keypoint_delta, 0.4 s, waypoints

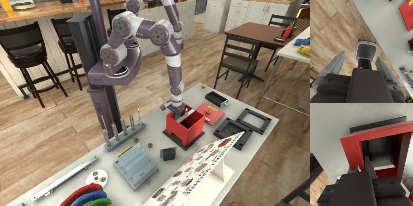R 103 694 679, 1 100 0, 67 -1 -74, 23. L 138 513 1097, 0 100 0, -8 0 -100, 94. Base. Camera 772, -2 64 77, 100 2 0

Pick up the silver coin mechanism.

R499358495501500501500500500 L500500500500500500500500500
